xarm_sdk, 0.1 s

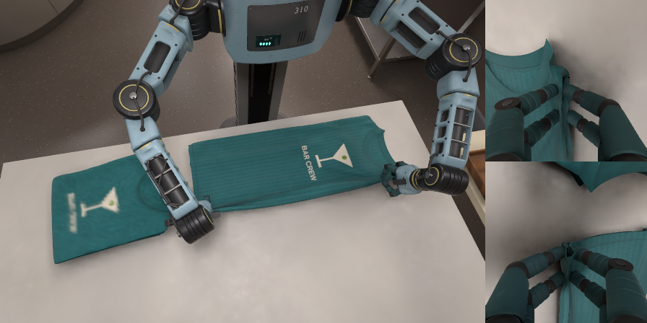R 497 -299 28, -36 0 -93, -93 0 36, 3, tips 18 -8 128, 19 12 128, -19 11 128, -19 -8 127. L 496 295 29, -36 0 -93, 93 0 -36, 3, tips 19 2 128, 19 -17 129, -19 -13 128, -19 8 127. Base. Camera 719 -214 852, -41 7 -91, 17 98 -1
right.set_servo_cartesian([496.7, -299.0, 28.1, 159.1, -0.1, -90.1])
right.set_gripper_position(24)
right.move_thumb(18.1, -7.5, 128.0)
right.move_index(18.6, 11.7, 128.3)
right.move_middle(-18.6, 11.1, 128.4)
right.move_ring(-18.6, -8.0, 127.2)
left.set_servo_cartesian([496.5, 295.0, 28.6, -159.2, 0.2, 90.0])
left.set_gripper_position(21)
left.move_thumb(18.8, 2.3, 128.3)
left.move_index(18.6, -16.7, 129.2)
left.move_middle(-18.6, -13.3, 128.2)
left.move_ring(-18.6, 7.5, 126.6)
base.move(0.0, 0.0, 0.0)

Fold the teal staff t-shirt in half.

right.set_servo_cartesian([496.6, -299.1, 28.1, 159.1, -0.1, -90.1])
right.set_gripper_position(291)
right.move_thumb(19.1, -28.8, 131.2)
right.move_index(18.6, 27.8, 131.4)
right.move_middle(-18.6, 29.1, 131.5)
right.move_ring(-18.6, -29.6, 131.4)
left.set_servo_cartesian([496.6, 295.1, 28.7, -159.2, 0.2, 90.0])
left.set_gripper_position(290)
left.move_thumb(18.8, 29.0, 131.0)
left.move_index(18.6, -27.3, 130.8)
left.move_middle(-18.6, -28.1, 131.3)
left.move_ring(-18.6, 29.1, 131.3)
base.move(0.1, 0.0, 0.0)
